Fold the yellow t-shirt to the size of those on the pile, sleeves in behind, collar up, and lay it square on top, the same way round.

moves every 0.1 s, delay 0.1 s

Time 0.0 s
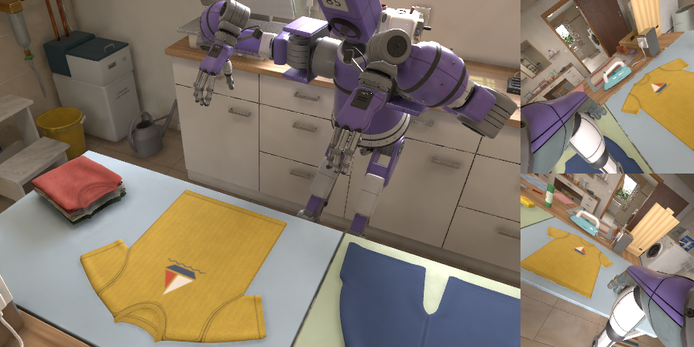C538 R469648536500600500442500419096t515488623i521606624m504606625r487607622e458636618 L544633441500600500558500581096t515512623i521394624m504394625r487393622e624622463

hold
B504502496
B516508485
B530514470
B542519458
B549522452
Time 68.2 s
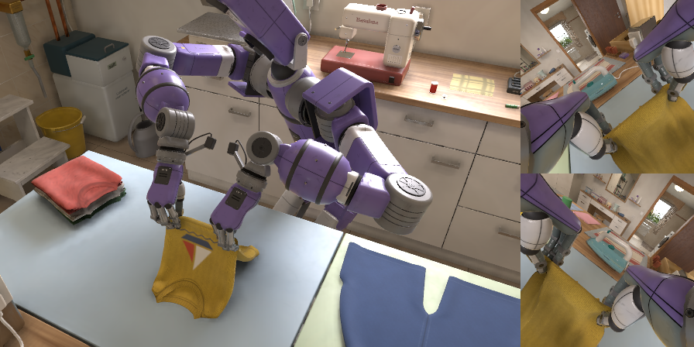C538 R451674432506600496471498404003t516533625i522550626m509551626r487547622e430618529 L480674418493600502558502582003t515468625i521450626m501450626r488453622e567644412

R500478500 L500477500
R500477500 L500477500499500500500
R500477500499500501500 L500476500
R500477500 L500477500
R500476500 L500477500
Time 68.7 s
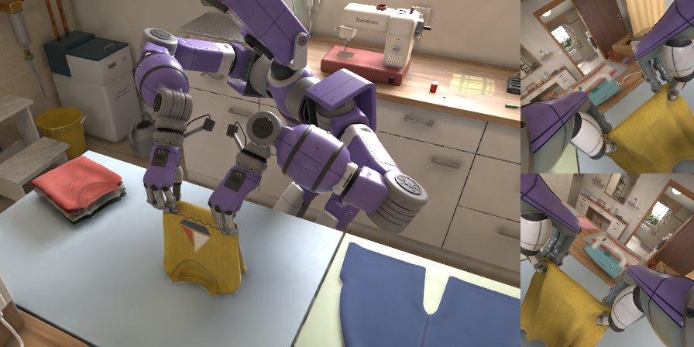C538 R450662432505600495471496404003t516533625i522550626m509551626r487547622e431613530 L480662418493600501558503582003t515468625i521450626m501450626r488453622e564642411

R500476500 L500477500499500501500
R500478500499500500500 L500478500
R500479500e504489503 L500479500499500500500
R500479500499500500500 L500479500499500500500
R500481500 L500481500
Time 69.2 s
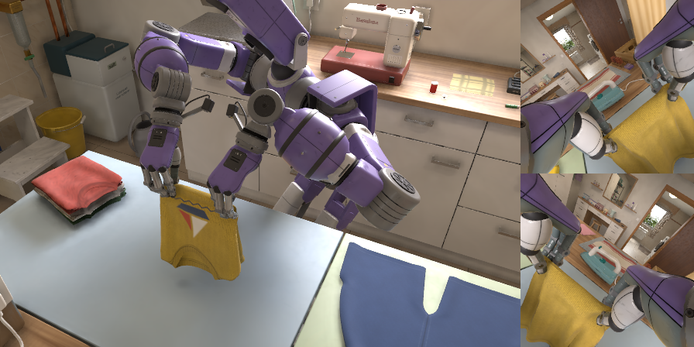C538 R450650432505600493471495405003t516533625i522550626m509551626r487547622e433608531 L480650418492600500558505582003t515468625i521450626m501450626r488453622e559639410

R500483500499500501500 L500482500499499500500e493490499
R500483500 L500484500e497489499
R500485501 L500486500499500501500e498490500
R500489500 L500489500e499494499
R500493500499500500500 L500493500e499496501
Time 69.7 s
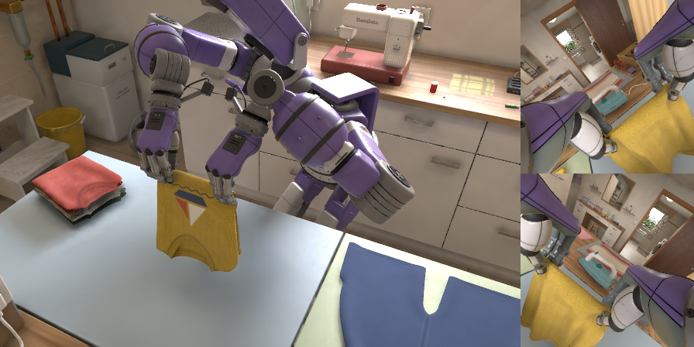C538 R450641432504600492471494405003t516533625i522550626m509551626r487547622e435604531 L480641418492600498557506582003t515468625i521450626m501450626r488453622e556634410

Le500498501
hold
hold
L500499500
hold
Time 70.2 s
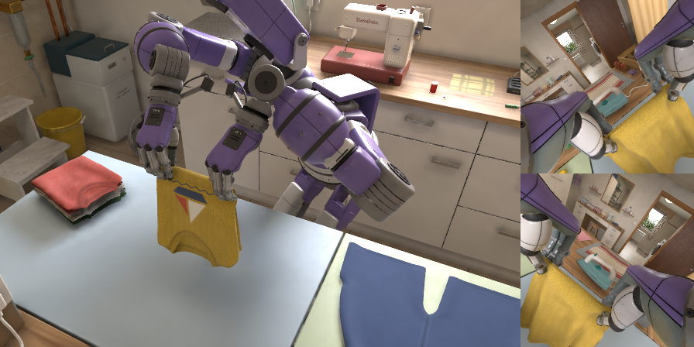C538 R450640432504600491471493405003t516533625i522550626m509551626r487547622e435603532 L480640418491600498557507582003t515468625i521450626m501450626r488453622e556633410

hold
hold
hold
hold
hold
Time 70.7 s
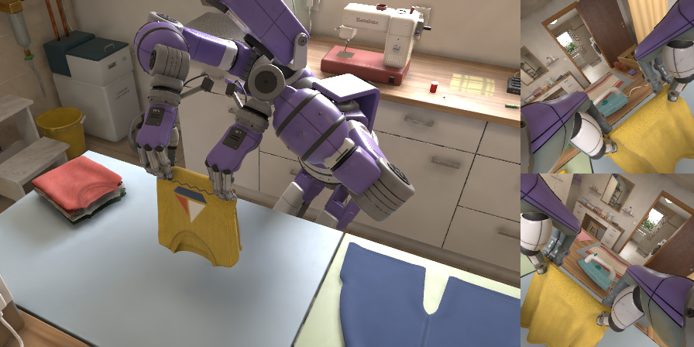C538 R450640432504600491471493405003t516533625i522550626m509551626r487547622e435603532 L480640418491600498557507582003t515468625i521450626m501450626r488453622e556633410

hold
hold
hold
hold
hold
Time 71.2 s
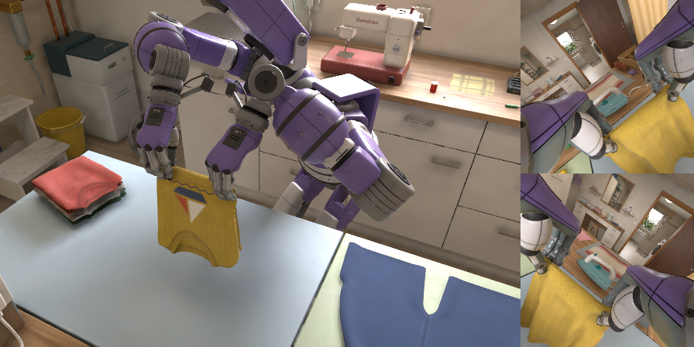C538 R450640432504600491471493405003t516533625i522550626m509551626r487547622e435603532 L480640418491600498557507582003t515468625i521450626m501450626r488453622e556633410

R494498503 L494498502500501500500e496496500
R488496506500501500500 L487497504e491492500
R484495508500502500500 L483495506500502500500e485491500
R482496509501503500500 L481495507500502500500e482492500
R481494510 L480494508500503500500e482489501
R480493510500502500500 L479494508500503500500t505457479m504513493e483489501
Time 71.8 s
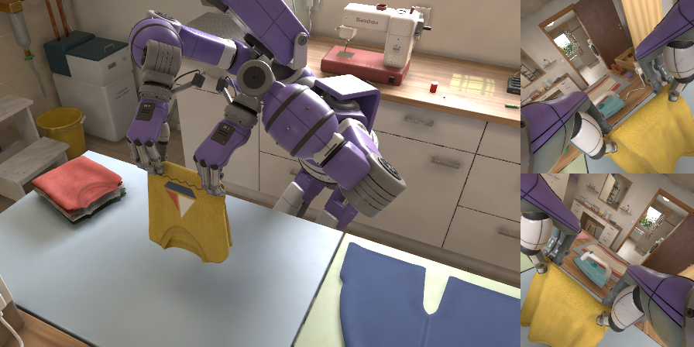C538 R444638435504600492468493405003t516533625i522550626m509551626r487547622e433603535 L473638420491600498559507580003t515468625i521450626m501450626r488453622e550630410

R478494512500503500500 L477494509500503500500e481488502
R477495513500503500500 L475494509500503500500e480487503
R476495514500503500500 L474494510500503500500i497525487e477488504
R476495514500504500500 L473495511500503501500e476492504
R476496515500504500500 L473497513500503501500
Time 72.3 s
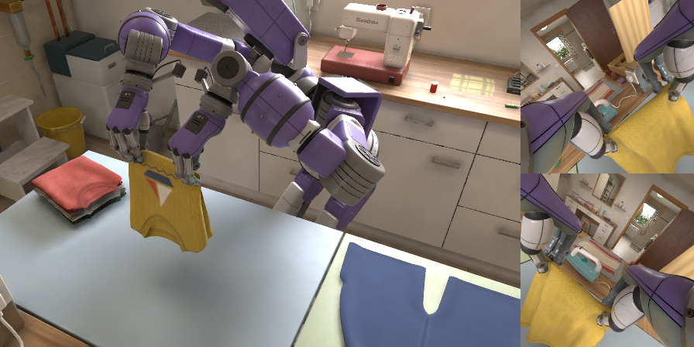C538 R433635441503600492464493407003t516533625i522550626m509551626r487547622e430603542 L461635425492600499564506577003t516467625i521449626m501450626r488453622e539623411

R474497517500504500500 L472498514500504501500
R473498519500503500500 L471499515499504500500
R474499519500503500500 L472499515499504500500
R474499519500504501500 L471499516500504500500
R473499519500505501500 L471499516500504501500
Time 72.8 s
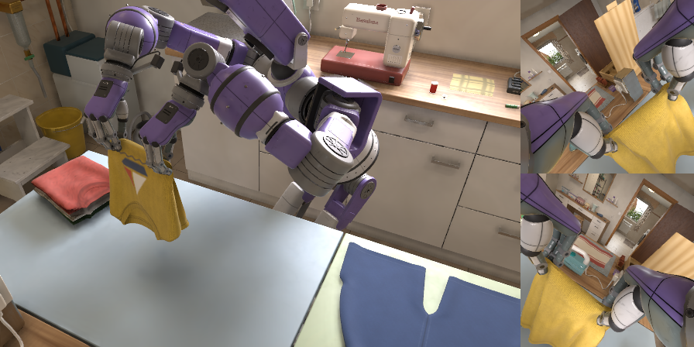C538 R419633451503600491458493410003t516533625i522550626m509551626r487547622e426605550 L446634432492600499569507572003t516467625i521450626m501450626r488453622e525621414

R473499520500504500500 L471499516500504501500
R472499520500504500500 L470499517500504500500e475493513
R472499520500504500500 L469499517500504500500
R472499521501504500500e498501515 L470499517500504501500
R473499521500504500500 L470499517500504501500
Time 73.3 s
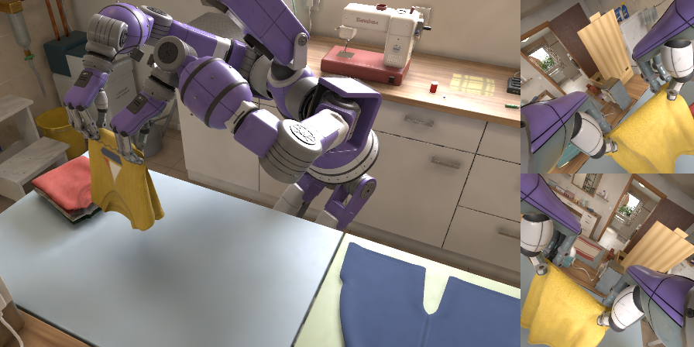C538 R405633461501600491451493413003t516533625i522550626m509551626r487547622e423608559 L431633441492600500574506567003t516467625i521450626m501450626r488453622e511618421

R474499520500504500500 L471500517500504500500
R474500520500504500500 L471500517500504500500
R473500521500504500500 L471500517500504501500
R475500520500504500500 L472500517500504501500
R476499520500504500500 L473500517500504501500
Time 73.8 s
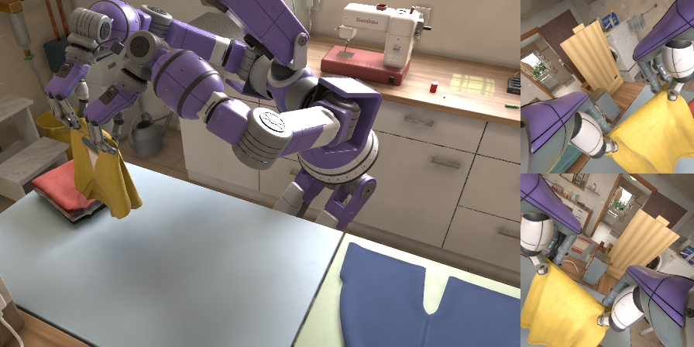C538 R391633472501600491445493417003t515533625i522550626m509551626r487548622e422609566 L415633450491600501579506562003t516467625i521449626m501450626r488453622e498617430

R477499519500504500500 L474499516500504501500e481494520
R477500519500504500500 L475500516500503500500
R479500518501503500500 L476499516500503500500
R479500518501503500500 L477500515499503501500
R481499517500503501500 L478499514499503501500
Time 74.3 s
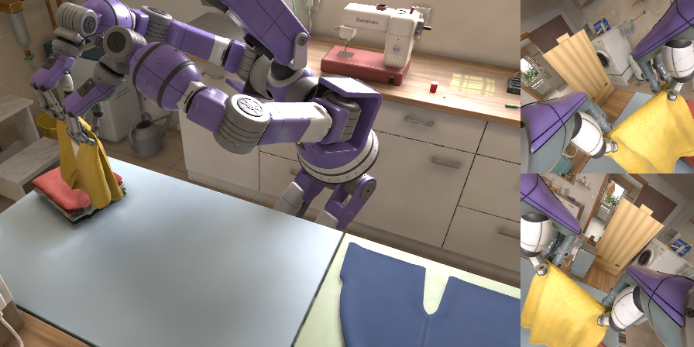C538 R379633482501600491439493421003t515533625i522550626m509551626r487548622e421611571 L401633459492600502582506556003t517467625i521449626m501450626r488453622e488615441

R482500517500503501500 L479500514500503501500
R484500516500503500500 L481499513500503501500
R484500515500503500500 L483500512500503501500
R487500513500502500500 L485500511500502500500
R489500511500502500500 L487500509500502500500e494494517
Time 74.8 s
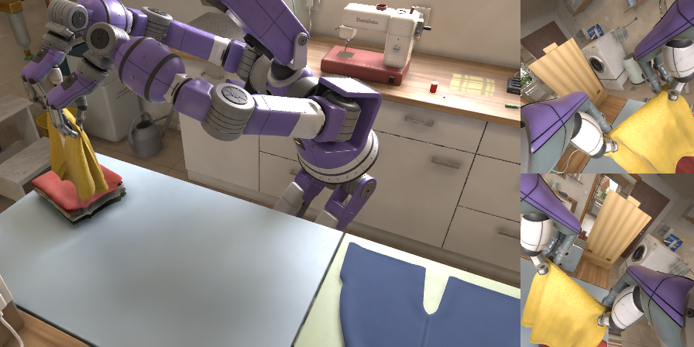C538 R369633491500600491435493424003t515533625i522550626m509552627r487548622e421613574 L391633466491600502585507552003t517467625i521449626m501450626r488453622e481615452

R493500507 L492500506
Re501497501
hold
hold
hold
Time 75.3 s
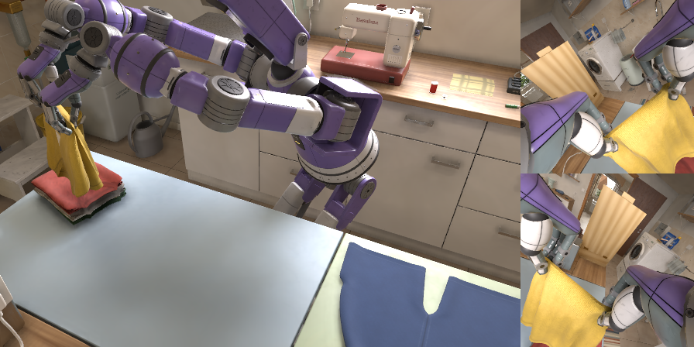C538 R366633494500600491434493425003t515533625i522550626m509552627r487548622e421612575 L387633469491600502586507550003t517467625i521449626m501450626r488453622e479613457

hold
hold
hold
hold
hold
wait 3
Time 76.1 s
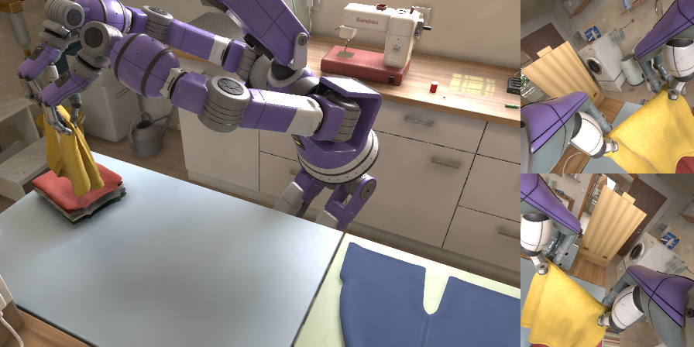C538 R366633494500600491434493425003t515533625i522550626m509552627r487548622e421612575 L387633469491600502586507550003t517467625i521449626m501450626r488453622e479613457

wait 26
B499498502
B499497503
B499495505
B499494506
B498492507
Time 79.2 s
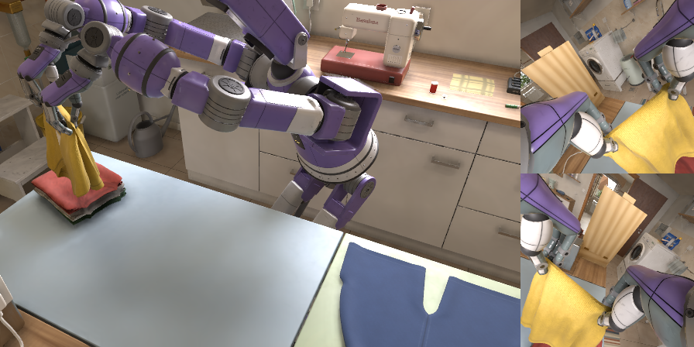C538 R366633494500600491434493425003t515533625i522550626m509552627r487548622e420612575 L387633469491600502586507551003t517467625i521449626m501450626r488453622e480613457

B498491508
B497489510
B497488511
B497487513
B497486513
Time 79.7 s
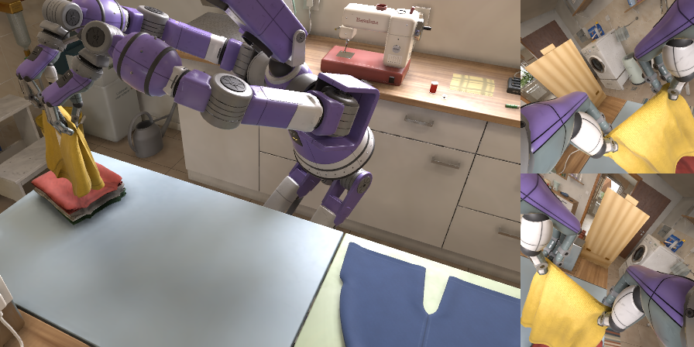C538 R366633493500600491437493423003t515533625i522550626m509552627r487548622e417612576 L388633469491600501584507554003t517467625i521449626m501450626r488453622e481613460

B496484515
B496483516
L500499501 B496482517
B495480519
B495478520
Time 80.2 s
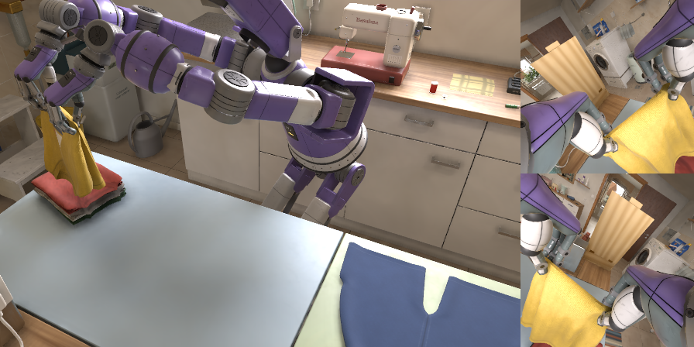C538 R366633492501600491441493419003t515533625i522550626m509551627r487548622e412612577 L389633469491600501581507558003t517467625i521449626m501450626r488453622e482613465

B495477521
B494476522
B494476523
B494474524
B494473525
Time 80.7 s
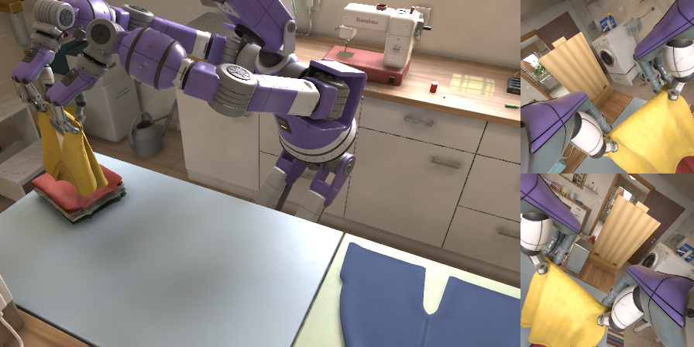C538 R365633490501600491448493415003t515533625i522550626m509551627r487548622e405612579 L390633469491600500576507564003t516467625i521449626m501450626r488453622e483613473

B494472526
B494471527
B493470528
B493469529
B493467530
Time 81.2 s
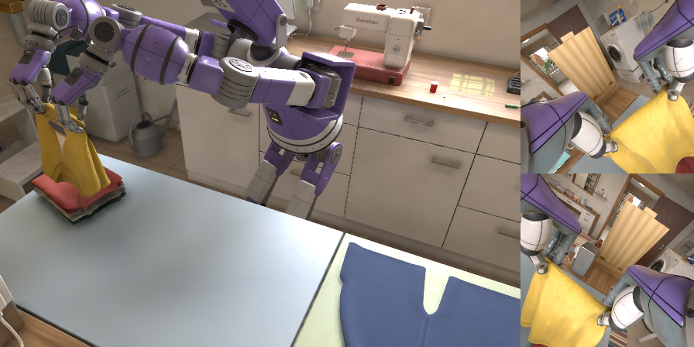C538 R365633488502600491456493410003t516533625i522550626m509551627r487548622e396612581 L392633469491600499570507571003t516467625i521449626m501450626r488453622e484613482

B493466531
B492466532
B492466533
B492464534
B492463534
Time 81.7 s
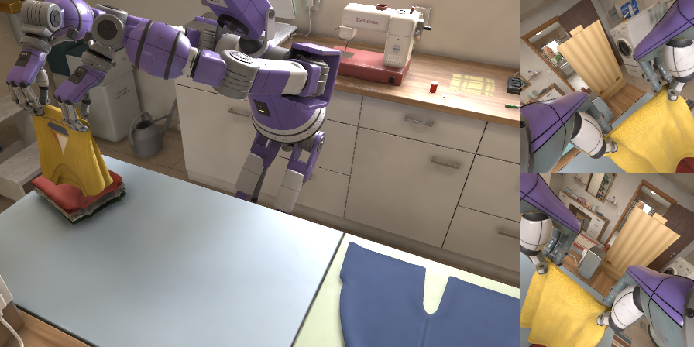C538 R365633486503600492467493406003t516533625i522550626m509551626r487548622e385612581 L394633470491600498561507579003t516467625i521449626m501450626r488453622e484613494

B492462535
Lm504514493 B492462535
B492461536
B491461537
Lm503514492 B491460538
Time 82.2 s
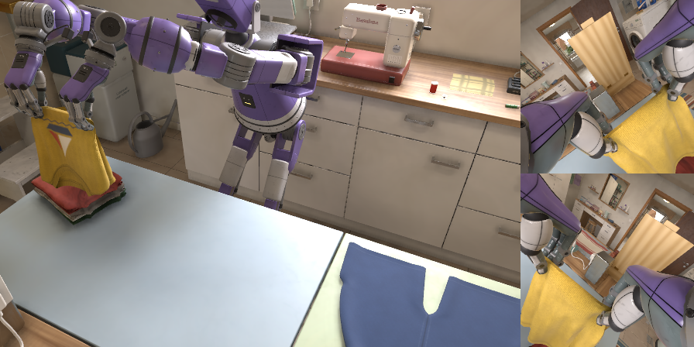C538 R365633483504600492479493402003t517533625i522550626m509551626r487547622e373612580 L396633471492600497550507586003t516467625i521450626m502450627r488453622e482613506

B491459538
B491459537
B491459538
B492459539
B492459539
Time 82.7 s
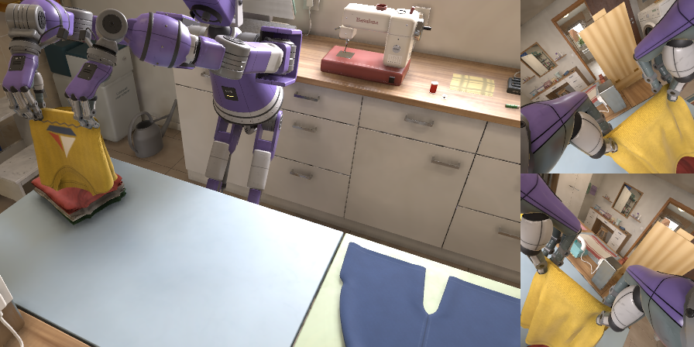C538 R366633480505600493493493401003t517533625i522550626m509551626r487547622e360612578 L398633473492600496538507592003t516467625i521450626m505449627r488452622e479613519

B491458539
B490457539
B491457539
B491456540
B491457540
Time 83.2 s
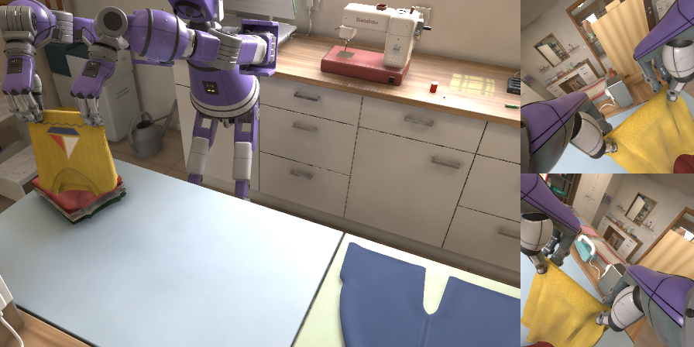C538 R367632478506600494507493400003t518533625i522551626m509551626r487547622e347612573 L400633475493600495524507597003t515467625i521450626m505449627r487452622e473613532

B491457540
B491457541
B491457541
B491458539
B490457540
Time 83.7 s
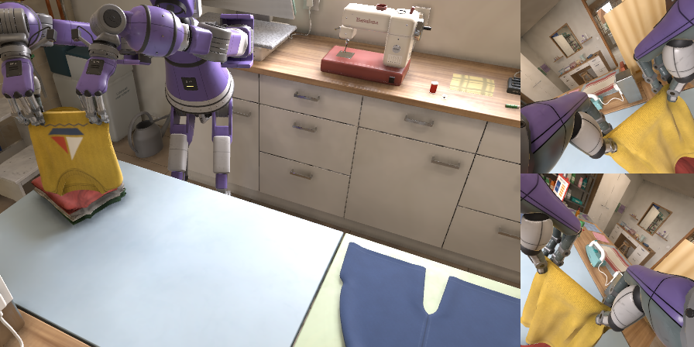C538 R369633475507600495522493403003t518533625i522551626m508550626r487547622e335612566 L401633477494600494510507599003t515467625i521450626m505449627r487452622e465613544

B490457540
B491457540
B491457539
B491458539
B491458539
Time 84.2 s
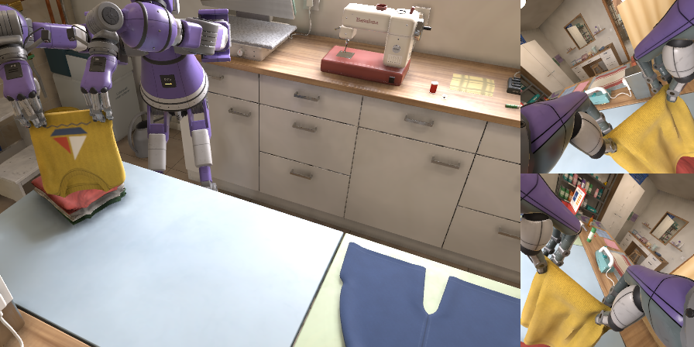C538 R371633472508600496536493407003t519533625i522551626m508550626r487547622e324612558 L403633479494600493495507600003t515467625i521450626m505449627r487452622e456613555

B491459539
B491459538
B492460537
B492460537
B492461536
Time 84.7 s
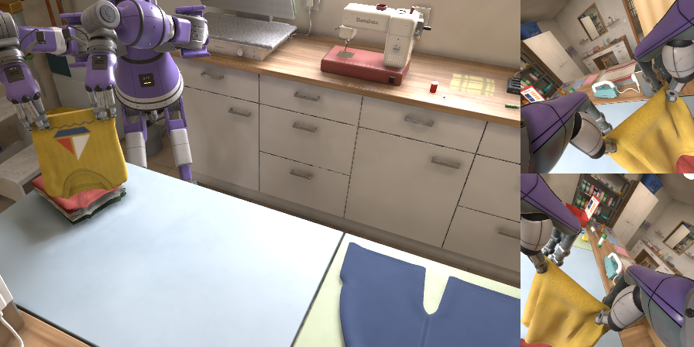C538 R373633470508600497549493413003t519533625i522551626m508550626r487547622e315612548 L404633481495600492481507598003t514467625i521450626m505449627r487452622e446613564

B491461536
B492462535
B492463535
B492464534
B492464533
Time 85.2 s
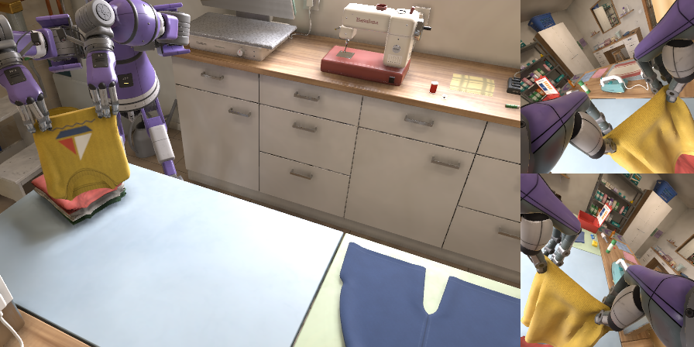C538 R375633468509600498559493420002t520533625i522551626m508549626r487547622e307612538 L404633483497600492469507595003t514467625i521450626m505449627r487451622e435613571

B492465533
B492466532
B493467531
B493469529
B493469529
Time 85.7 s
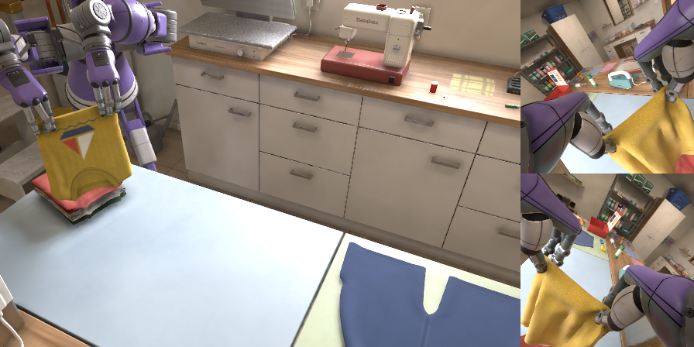C538 R377633467509600499569493427002t520533625i521551626m508549625r487547622e302612529 L405633486498600491457507590003t514467625i521450626m505449627r487451623e425613577

B493470528
B494470527
B494472525
B494473525
B494475524
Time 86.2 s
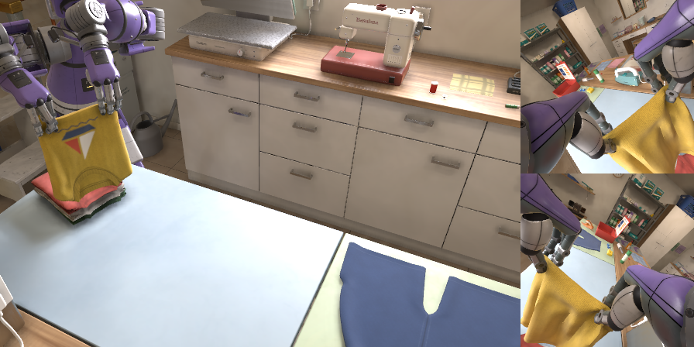C538 R379633466509600500575493435002t521533625i521551626m508549625r487547622e298612520 L404633487498600491449507586003t513467625i521450626m505449627r487451623e415613580

B494476523
B494477522
B495478521
B496479520
B496480518
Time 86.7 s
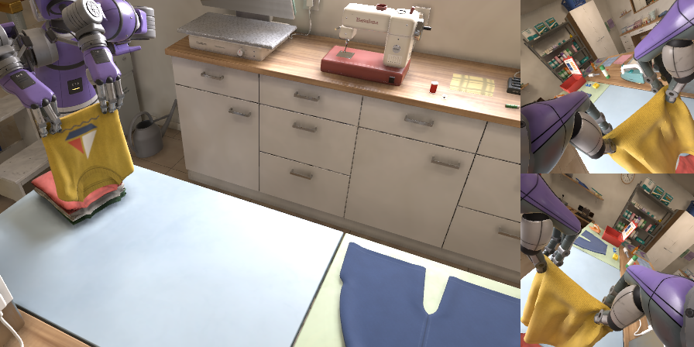C538 R381633466509600501581493441002t521533625i521551626m508549625r487547622e296612512 L405633489499600491442507581003t513467625i521450625m505448627r487451623e407613582

B496482517
B496483516
B496484514
B496486513
B497488512
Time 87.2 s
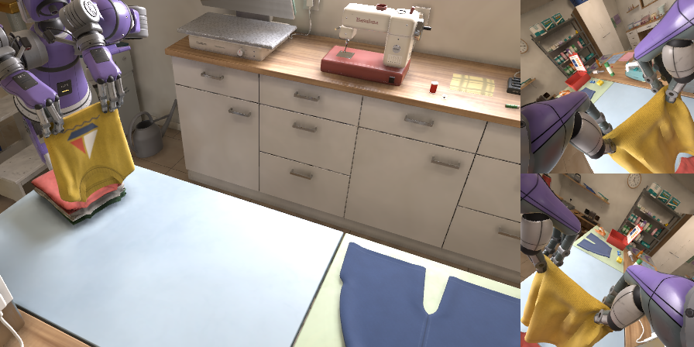C538 R382633465509600501584493446002t521533625i521551626m508549625r487547622e294612507 L404633490500600491437507577003t513467625i521450625m505448627r487451623e402613583

B497489510
B498490509
B498491508
B498493507
B498494505
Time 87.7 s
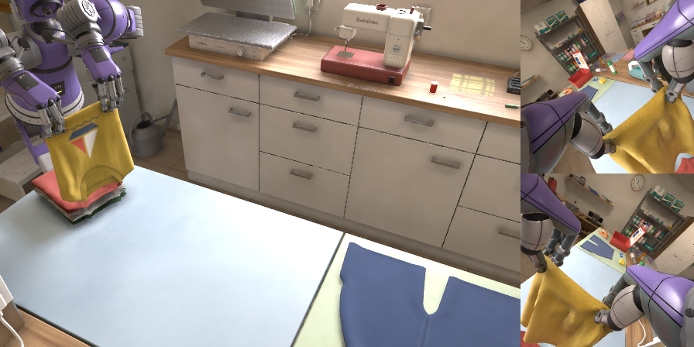C538 R383633465509600502586493449002t521533625i521551626m508548625r487547622e294612503 L404633491500600491434507575003t513467625i521450625m505448627r487451623e398613584

B499496504
B499497503
hold
hold
hold
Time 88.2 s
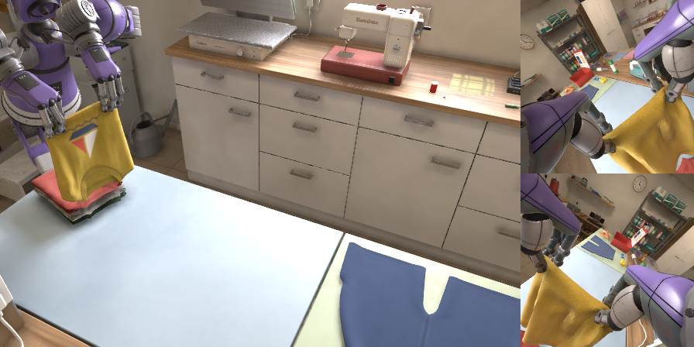C538 R383633465509600502587493451002t521533625i521551626m508548625r487547622e293612502 L404633491500600491433507574003t513467625i521450625m505448627r487451623e397613584

hold
hold
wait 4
R502504499 L502504499
R504507497 L503507498
R505510497 L504510497e501500500
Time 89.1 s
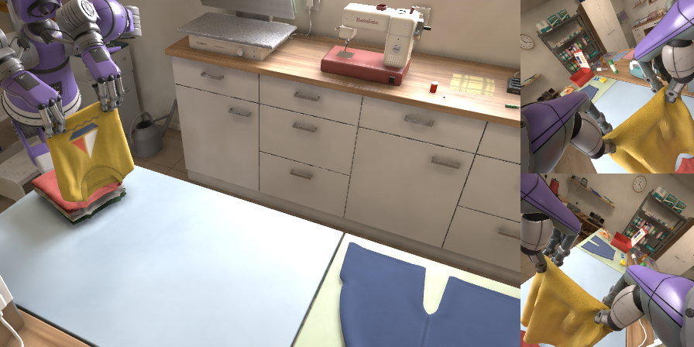C538 R384633465509600502587493451002t521533625i521551626m508548625r487547622e293613502 L404633491500600491433507574003t513467625i521450625m505448627r487451623e397613584

R504511497500499500500 L504510497499499500500e502498501
R503512498499499499500 L503511498499499499500
R502511498 L501511499
R501511499 L501512499
R500512500 L500512500
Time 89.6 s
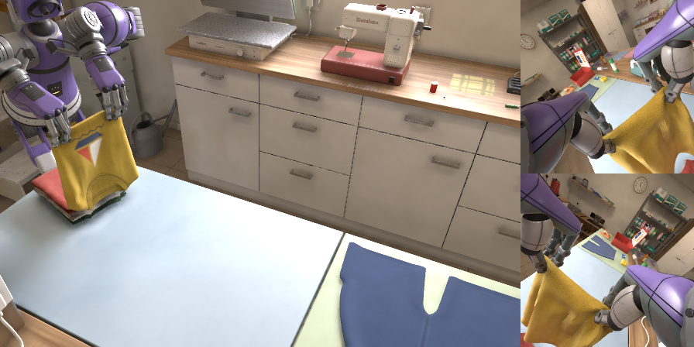C538 R386639464510600501587492451002t521533625i521551626m508548625r487547622e294615501 L406639490501600490433508573003t513467625i521450625m505448627r487451623e398615584

R499513501499500499500 L499513501499499499500
R497512502 L497512503
R493510505499500499500 L494510505499500499500
R491507507499500498500 L491507507499500498500
R487505509499500498500 L488504510499500498500
